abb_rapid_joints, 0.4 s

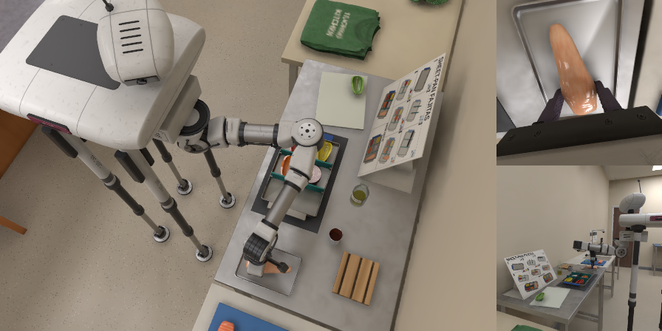R joints -19 98 99 121 88 79 -108, 554 -267 20, 0 0 -100, 11 -99 0, 59. Torso joints 651. Base. Camera 722 -508 1361, -23 38 -90, 93 37 -8
MoveAbsJ [-19.5,97.5,98.7,121.3,87.7,78.7,-107.6], vmax, fine, tool0;
g_MoveTo 59.1;
Set_torso [650.7];
Set_base [0.0,0.0,0.0];

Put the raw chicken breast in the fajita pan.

MoveAbsJ [-20.4,99.0,96.1,122.0,85.4,79.9,-106.0], vmax, fine, tool0;
g_MoveTo 51.6;
Set_base [-0.1,0.2,0.0];
